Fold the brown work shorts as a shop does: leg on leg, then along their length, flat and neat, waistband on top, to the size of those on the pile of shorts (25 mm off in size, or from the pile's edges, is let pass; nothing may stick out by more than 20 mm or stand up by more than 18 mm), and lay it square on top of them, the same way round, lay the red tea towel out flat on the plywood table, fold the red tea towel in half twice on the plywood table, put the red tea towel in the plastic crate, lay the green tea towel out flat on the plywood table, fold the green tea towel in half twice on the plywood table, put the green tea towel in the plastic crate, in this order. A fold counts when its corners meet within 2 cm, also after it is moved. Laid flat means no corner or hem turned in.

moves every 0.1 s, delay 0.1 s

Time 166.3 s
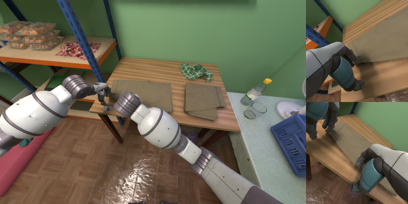C551 R472641342500600500503500600060t521518653i530598654m506598654e561641271 L424640364500600500497500400060t522483653i530402654m506402655e350595248 E500552

Re506497505
Re515489516
Re523482526
R501500500e525479529
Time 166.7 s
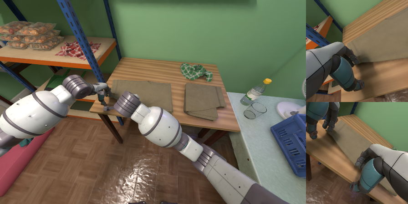C551 R472641342500600500503500600060t521517653i530598654m506598654e564639274 L424640364500600500497500400060t522483653i530402654m506402655e350595248 E500552

Re523477529
Re522475529
Re521474529
Re519473528
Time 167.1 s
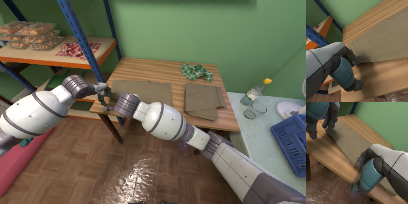C551 R472641342501600500503500600060t521517653i530598654m506598654e573630285 L424640364500600500497500400060t522483653i530402654m506402655e350595248 E500552

Re517472527
R499499500e516470527
Re514469526
Re513468525
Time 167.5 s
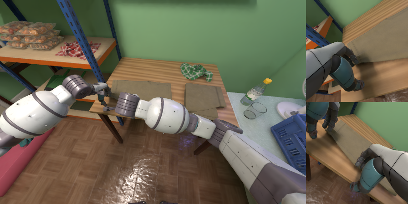C551 R472641342501600500503500600060t521517653i530598654m506598654e580618297 L424639364500600500497500400060t522483653i530402654m506402655e350595248 E500552

Re510475518
L500500500
hold
R500500500
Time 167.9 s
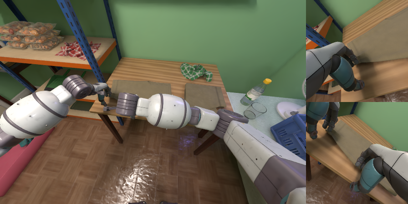C551 R472641342500600499503501600060t521517653i530598654m506598654e583609304 L424640364500600500497500400060t522483653i530402654m506402655e350595248 E500552

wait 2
R500496502t500504500i500497500m500497500 L494495498
R500491503t500508500i500494500m500493500 L488489495
R499486505501500500500t500510500i500491500m500491500 L481481492500498500500
R497484507t500511500i500490500m500490500 L477479490
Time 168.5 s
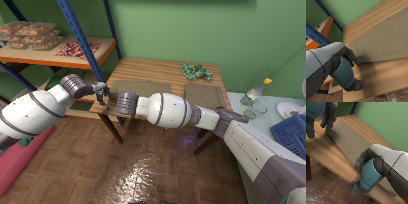C551 R472639343500600499503501600054t521521653i530595654m506595654e583609304 L422638363500600500497500400060t522483653i530402654m506402655e348593247 E500552

R496483509t500510500i500489500m500489500e493491510 L474477490500498500500
R495483510500501500500t500508500i500496500m500495500e492490510 L474478490500498500500e481469484
R494485511t500502500i500496500m500496500e491491510 L474479490500497500500
R492486512t500499500i500501500m500499500 L474478491
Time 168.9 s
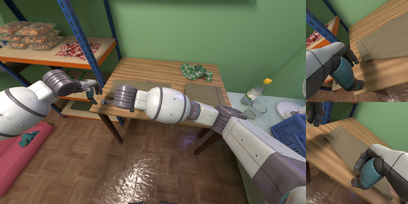C551 R470633346500600500503500600029t521533653i530583654m506583654e581605308 L412629359500600500500500400060t522483653i530402654m506402655e341582241 E500552

R492490513500501500500t501506498i500494499m500497499 L476481491500498500500
R491490514t500500501i500499500m500499500 L475480492500498500500
R490494514t500502500i500499500m500499500 L476483492500497500500
R490497515t501511497i500494498m500495499 L476483493500497500500
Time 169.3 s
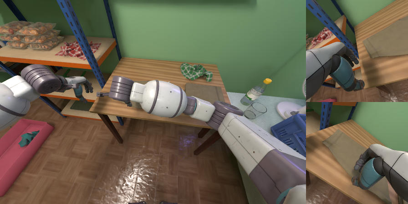C551 R467628351500600500505500600023t522536652i530580654m506581654e577602311 L402620355500600500504500400060t522483653i530402654m506402655e335570234 E500552

R488499517t500502500i500499500m500499500 L476485493500497500500
R486500518t499497501i500502501m500501501 L476485494500497500500
R482500521501500500500m500503501e483492507 L476486494500497500500
R479500523e481491508 L476486494500497500500
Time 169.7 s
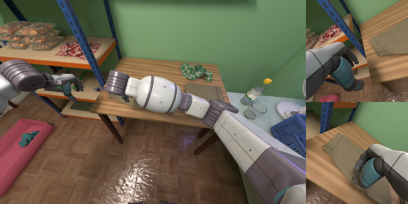C551 R462627358500600500505500600020t522539653i530579654m506579654e571601313 L392614352500600501508501400060t522483653i530402654m506402655e331557228 E500552

R477500525t500499500e478491508 L476487494499497500500
R476502525e475493507 L477487494499496499500
R474501528e473492507 L477487495500496499500
R472502528e472492507 L477487495500497500500
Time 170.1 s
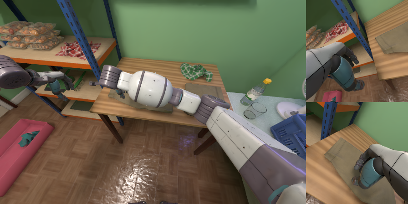C551 R453627368501600500505500600025t521536653i530581655m506581655e562597316 L383609350500600500512500401060t522483653i530402654m506402655e329543223 E500552

R472502527502500501500e471491506 L478489495500497500500
R472502527 L478489495500497500500
R473502527 L478490495500496500500
R473503526e470488504 L478490496500497500500
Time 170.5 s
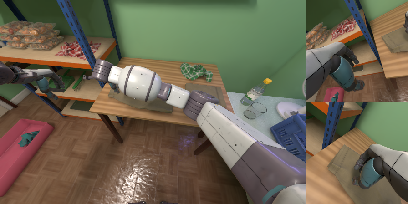C551 R442628379500600501505499600025t521536653i530581655m506581655e550593319 L373604348500600500517500401060t522483653i530402654m506402655e329528219 E500552

R474503525e475478509 L478491496500497500500
R476503523e479469512 L479491496500497500500
R479508520502500500500e481471511 L480492495500496500500
R481511518e481476507 L480492496501496500500
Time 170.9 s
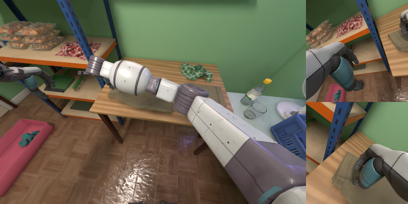C551 R431630389500600501505499600025t521536653i530581655m506581655e538585322 L365600346500600500521500402060t522483653i530402654m506402655e330517215 E500552

R483518515e482483504 L482494497500497500500
R486520513501500501500e484485502 L484494498500497500500
R489520510e487490501 L488497498
R493515507502500501500e491493501 L492498498500498500500
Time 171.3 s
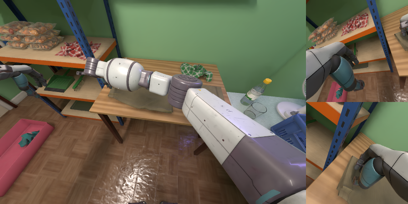C551 R424636396501600503505497600025t521536653i530581655m506581655e530577324 L357597345500600500526500403060t522483653i530402654m506402655e331510213 E500552

R496508503 L496499499
hold
R500500500500500500500
hold
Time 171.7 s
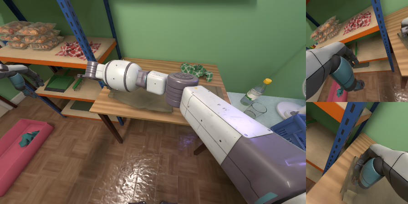C551 R422639398500600504505496600025t521536653i530581655m506581655e527575324 L355597344500600500528500404060t522483653i530402654m506402655e332508212 E500552

hold
R502502500
R504504499
R506506499
R506507499499500500500
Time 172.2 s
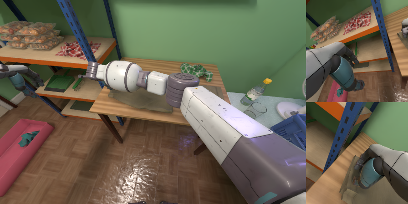C551 R423640398500600504505496600025t521536653i530581655m506581655e528575324 L355597344500600500528500404060t522483653i530402654m506402655e332508212 E500552

R504508500
R502508500
R500508500
R500508500
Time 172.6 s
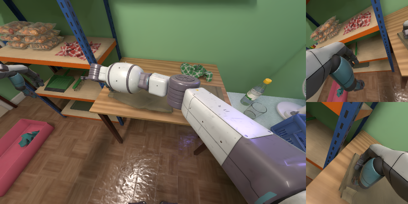C551 R425644398500600503505497600025t521536653i530581655m506581655e530577323 L355597344500600500528500404060t522483653i530402654m506402655e332508212 E500552

R500506500
R500505500
hold
hold
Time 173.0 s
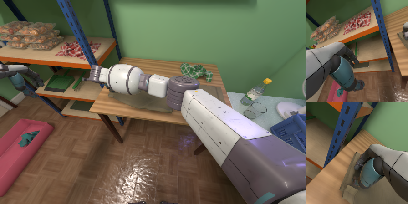C551 R425646398500600503505497600025t521536653i530581655m506581655e529578323 L355597344500600500528500404060t522483653i530402654m506402655e332508212 E500552

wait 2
R500502500
R500504500
R500505500
R500505500
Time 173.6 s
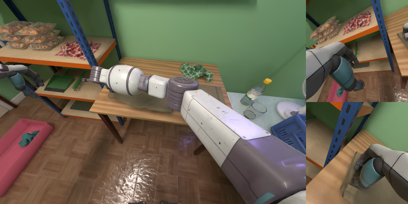C551 R425647398500600503505497600025t521536653i530581655m506581655e529579323 L355597344500600500528500404060t522483653i530402654m506402655e332508212 E500552

R500505500
hold
Rt501499501
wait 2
Rt501498500i501499500
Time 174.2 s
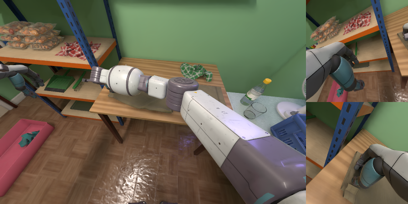C551 R425647398500600503505497600024t521536653i530581655m506581655e528579323 L355597344500600500528500404060t522483653i530402654m506402655e331508213 E500552

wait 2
Rt501501500i500498500m500498500
Rt500504500i500495500m500495500
R500505500m500495500
Rt500504500i500494500m500494500
Rt501505500i500494500m500494500
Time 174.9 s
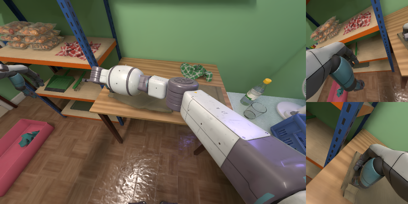C551 R425647398500600503505497600020t521537653i530577655m506577655e528579323 L355597344500600500528500404060t522483653i530402654m506402655e331508213 E500552

R501505501t501505500i500494500m500494500
Rt501501499i500493499m500494499
Ri500492499m500494499
Rm500494500
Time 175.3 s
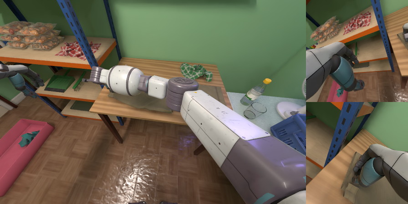C551 R425647398500600503505497600012t521539653i530571655m506571655e529579323 L355597344500600500528500404060t522483653i530402654m506402655e331508213 E500552

Ri499493499m500495500
Rt500500501i499493499m500494499
Ri500494499m500494499
Rt501508499i500494498m500497499
